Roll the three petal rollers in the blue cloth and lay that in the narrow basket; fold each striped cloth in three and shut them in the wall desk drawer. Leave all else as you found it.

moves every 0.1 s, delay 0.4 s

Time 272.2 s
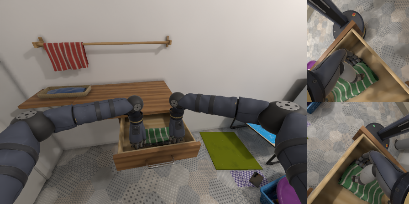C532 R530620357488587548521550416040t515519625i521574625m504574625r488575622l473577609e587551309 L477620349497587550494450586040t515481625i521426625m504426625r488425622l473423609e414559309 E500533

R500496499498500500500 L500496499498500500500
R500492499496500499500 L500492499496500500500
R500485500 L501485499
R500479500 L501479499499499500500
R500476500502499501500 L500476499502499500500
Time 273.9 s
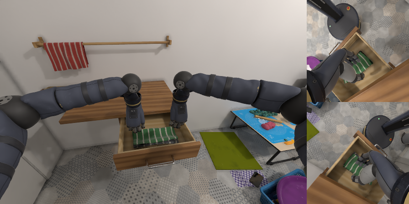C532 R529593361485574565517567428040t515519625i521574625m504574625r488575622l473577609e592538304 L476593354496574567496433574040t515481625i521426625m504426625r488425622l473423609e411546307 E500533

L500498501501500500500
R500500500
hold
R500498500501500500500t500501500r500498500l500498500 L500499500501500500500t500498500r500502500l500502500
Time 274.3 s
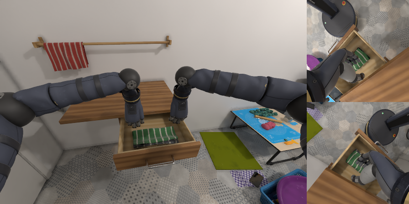C532 R528587363485569571515573433040t515519625i521574625m504574625r488575622l473577609e594536303 L476587356497569573497427569040t515481625i521426625m504426625r488425622l473423609e410543306 E500533

R496493503504500501500t500506499i500498500m500499500 L497494504504500500500t500494499i500502500m500501500
R492486508508501502500t500502500m500498500e497491499 L493486510507501500500t500498500m500502500
R487478512512503502500t500505499i500498500 L489479516511503500500t500496499i500502500
R484473514514504502500t500499500 L485474521514503500500t500502500
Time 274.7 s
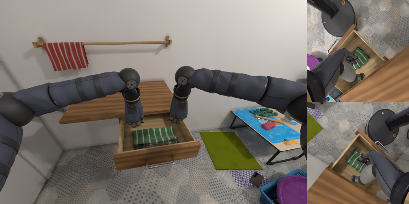C532 R528587363485568571515573433040t515519625i521574625m504574625r488575622l473577609e594536303 L476587356497568573497427568040t515481625i521426625m504426625r488425622l473423609e410542306 E500533

R481474516515504502500 L483475524516503500500
R480478517516505502500 L483478527516504500500
R479483516516507502500 L483482530516505499500t500501500i500499500
R479485515516508502500 L482484532516505499500e485501491
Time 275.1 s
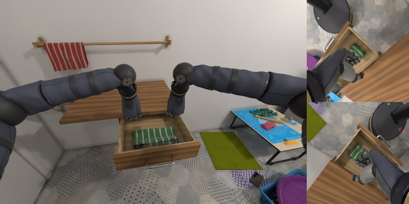C532 R523578368486556582510583445034t515524624i521572625m504573625r488573622l473575609e591532303 L471578363499556583499417556034t515477624i521428625m504427625r488427622l473425609e406540303 E500533

R478488514515508501500 L481487533515505499500e485503491
R478489514515508500500 L481488533515506499500
R479490514514507500500 L483491531514505499500
R481491512512506501500 L485492528512505499500
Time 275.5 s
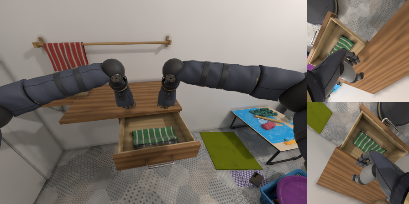C532 R515569376493535594504594466035t515522624i521572625m504572625r488573622l473575609e583528305 L464569376505535593501406535036t515479624i521428625m504428625r488427622l473425609e400540300 E500533

R486494509509505501500 L488494522510504499500
R491496506507504500500e485496501 L492495515507502499500
R496497503504502500500 L496498507504501500500
L499499502
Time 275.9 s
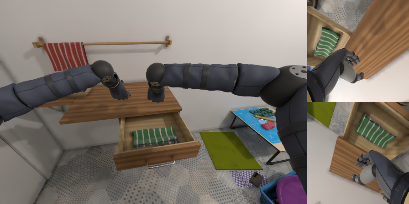C532 R506564382503515599500599485035t515522624i521572625m504572625r488573622l473575609e572527307 L457564390513516598502401516036t515479624i521427625m504428625r488427622l473425609e396543297 E500533

hold
R500500500
hold
B500500505
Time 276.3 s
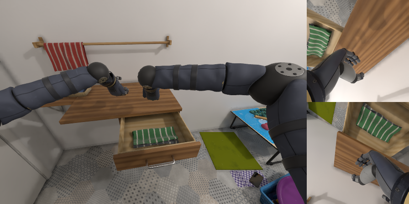C532 R504563384507509599500600491035t515522624i521572625m504572625r488573622l473575609e568526308 L455563394515509598502400509036t515479624i521427625m504428625r488427622l473425609e394545297 E500533

B501500513
B501500523
R498500500 L498500500 B502500532
B502500541
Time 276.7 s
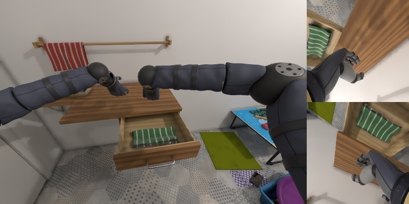C532 R504563384507509599499600491035t515522624i521572625m504572625r488573622l473575609e568526308 L455563394515509598502400509036t515479624i521427625m504428625r488427622l473425609e394545297 E500533

L498500499 B502500549
B503500556
R499500499 B503500563
B503500569
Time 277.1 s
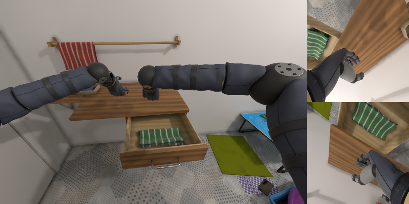C532 R503563384507509599499600491035t515522624i521572625m504572625r488573622l473575609e568526308 L455563394515509598502400509036t515479624i521427625m504428625r488427622l473425609e394545297 E500533

L499500500 B504500574
R499499499 B504500577
B504500580
B504500582
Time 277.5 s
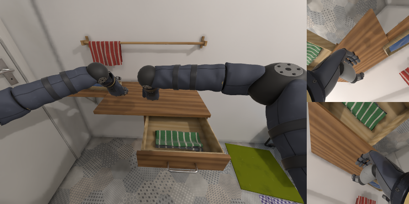C532 R503563384507509599499600491035t515522624i521572625m504572625r488573622l473575609e570526306 L454563394515509598502400509036t515479624i521427625m504428625r488427622l473425609e396545299 E500533

B505500583
B504500583
L500500499 B504500581
B504500578
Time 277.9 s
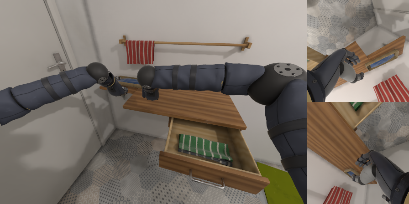C532 R503563384507509599499600491035t515522624i521572625m504572625r488573622l473575609e567526308 L454563394515509598502400509036t515479624i521427625m504428625r488427622l473425609e394545296 E500533

L500499499 B504500575
B504500570
B504500564
B503500557
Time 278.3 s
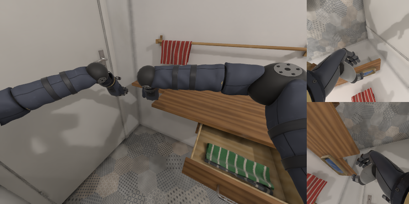C532 R503563384507509599500600491035t515522624i521572625m504572625r488573622l473575609e570526306 L454563394515509598502400509036t515479624i521427625m504428625r488427622l473425609e396545299 E500533

L502499500 B502500550
B502500541
R502499500 B502500532
B502500524
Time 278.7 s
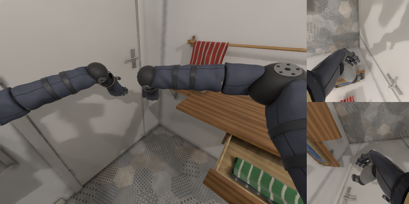C532 R503563384507509599500600491035t515522624i521572625m504572625r488573622l473575609e570526306 L454563394516509598502400509036t515479624i521427625m504428625r488427622l473425609e396545298 E500533

R502500500 L502500500 B501500515
L502500500 B502500506
B510500500
B525500499
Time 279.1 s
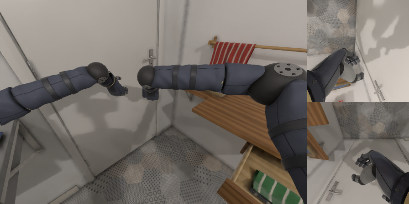C532 R503563384507509599500600491035t515522624i521572625m504572625r488573622l473575609e568526308 L454562394516509598502400509036t515479624i521427625m504428625r488427622l473425609e394545296 E500533

B540500500
R500504505 B549500502
B553500502
B551500502
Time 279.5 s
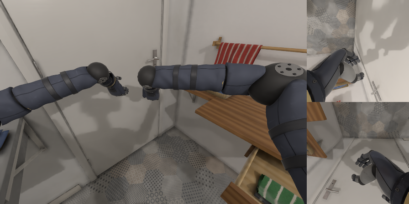C532 R504562384507508599500600492035t515522624i521572625m504572625r488573622l473575609e568526308 L455562394515508598502400508036t515479624i521427625m504428625r488427622l473425609e394545297 E500533

B542500502
B528500501
B513500500
B504500493
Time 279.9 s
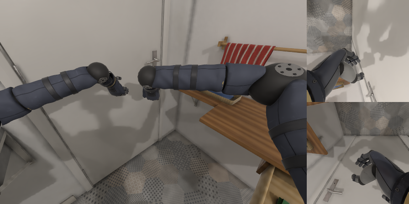C532 R504563384507509599500600491035t515522624i521572625m504572625r488573622l473575609e568526305 L455563394515509598502400509036t515479624i521427625m504428625r488427622l473425609e394545294 E500533

B505500481
R502499500 L502499500 B510500467
B514500455
R503502503 L503502503 B517499446
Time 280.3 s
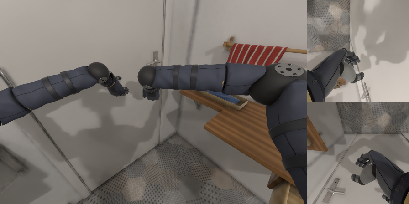C532 R504563384507509599500600491035t515522624i521572625m504572625r488573622l473575609e568526308 L455563394515509598502400509036t515479624i521427625m504428625r488427622l473425609e394545297 E500533

B520499438
L502499499 B523499432
R501501500 B524498427
B525498424
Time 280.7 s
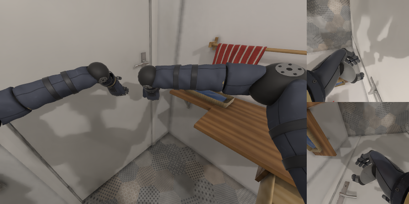C532 R504563384507509599500600491035t515522624i521572625m504572625r488573622l473575609e568526307 L455563394516509598502400509036t515479624i521427625m504428625r488427622l473425609e395545297 E500533

R502500500 L501500500500501500500 B525498424
B525498427
B524498430
B522499436
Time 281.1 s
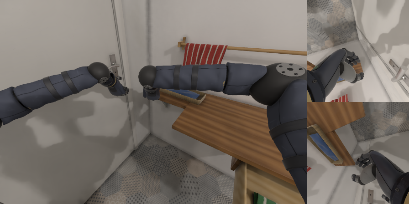C532 R504563384507509599500600491035t515522624i521572625m504572625r488573622l473575609e569526307 L456563394515509598502400509036t515479624i521427625m504428625r488427622l473425609e395545297 E500533

B519499444
R499499499 B515499453
B511499463
R498499498 L499499498 B508499475
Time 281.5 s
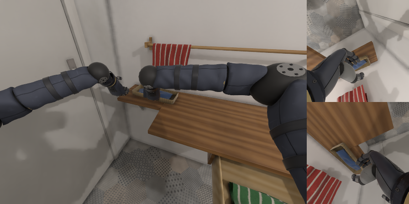C532 R504563384507509599499600491035t515522624i521572625m504572625r488573622l473575609e566526308 L455563394516509598502400509036t515479624i521427625m504428625r488427622l473425609e393545293 E500533

L498499498 B504500488
R498500499 L497499499500499500500
R498499499
hold
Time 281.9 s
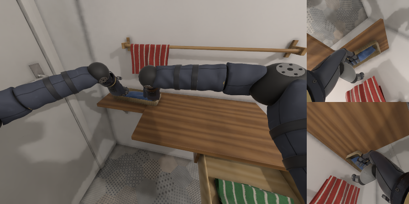C532 R504563384507509599499600491035t515522624i521572625m504572625r488573622l473575609e567526308 L455563394516509598502400509036t515479624i521427625m504428625r488427622l473425609e393545295 E500533

hold
hold
R500500500
hold
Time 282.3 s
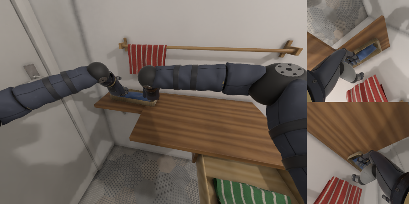C532 R504562384507509599500600491035t515522624i521572625m504572625r488573622l473575609e568526308 L455562394515509598502400509036t515479624i521427625m504428625r488427622l473425609e394545297 E500533

hold
R501501505504500500500 L501501505504500499500
R502501510508500499500 L502502510508500499500
R503503516512500499500 L503503516511500498500
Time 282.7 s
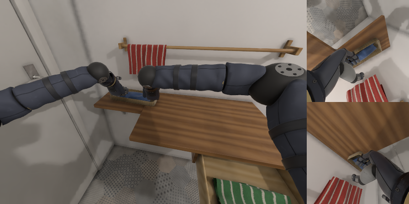C532 R504563384507509599500600491035t515522624i521572625m504572625r488573622l473575609e568526308 L455562394515509598502400509036t515479624i521427625m504428625r488427622l473425609e394545297 E500533

R504503520515500499500 L505503520513500498500
R505503521516500499500 L505504521515501498500
R505503521516500499500 L505504521516501497500
R504503521516500499500 L505504521516501497500
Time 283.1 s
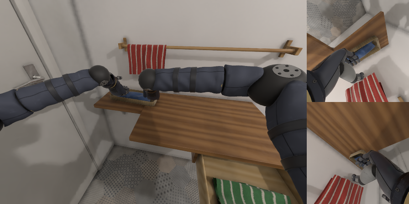C532 R505563388507498600500600502035t515522624i521572625m504572625r488573622l473575609e568527309 L456563398515499599500400499036t515479624i521427625m504428625r488427622l473425609e395547298 E500533

R504503521516500499500 L505503521516501497500
R505503522516500499500 L505503521515500497500
R505503522516500499500 L505503521515500497500
R505503522516500498500 L505503522516501498500
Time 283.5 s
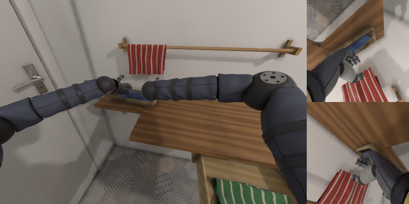C532 R506563396507477597502597523035t515522624i521572625m504572625r488573622l473575609e567531310 L457563406516479596496402479036t515479624i521427625m504428625r488427622l473425609e396552299 E500533

R504502521516499498500 L505503522516501498500
R504502520515499499500 L505503520515500498500
R504502518513500499500e492525504 L504503517513500498500
R503502514510500499500e494523503 L503502513510500498500
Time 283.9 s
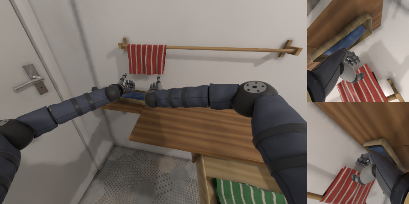C532 R508563405507455589503589545035t515522624i521572625m504572625r488573622l473575609e564538312 L459564415515457589492410458036t515479624i521427625m504428625r488427622l473425609e401562302 E500533

R502502509507500499500e494515502 L502502509507500498500
R501500504504500500500e496507501 L501501505
Re499501500
hold
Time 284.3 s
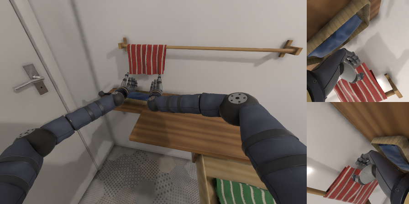C532 R510563413506437577505578563035t515522624i521572625m504572625r488573622l473575609e560547314 L461564423514439578490420440036t515479624i521427625m504428625r488427622l473425609e410574305 E500533

L500500499
L500500500
R501498503501500500500 L501499503501501500500
R502496506503500500500 L502498506503501500500
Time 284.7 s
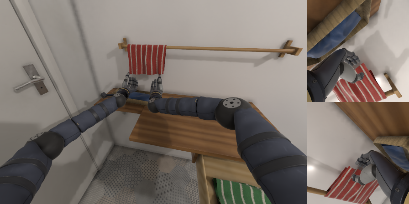C532 R510564415506433574505574567035t515522624i521572625m504572625r488573622l473575609e558551315 L462565425513436576489423437036t515479624i521427625m504428625r488427622l473425609e414579306 E500533

R502495509504501499500 L502498509504501500500
R502494511505501499500 L503498511504501499500
R502492511506501500500 L503495512505501499500
R503490510505501500500 L503494511505501499500
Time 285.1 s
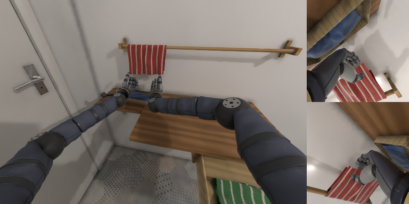C532 R510563416506432573505573568035t515522624i521572625m504572625r488573622l473575609e558551315 L462564426514435575488424436036t515479624i521427625m504428625r488427622l473425609e415579306 E500533

R502490508504501499500 L502493508504501499500
R502490506503501499500 L501493506504501499500
R501492504502501500500 L500494504503501499500
R501494503502501500500 L500497503502501500500
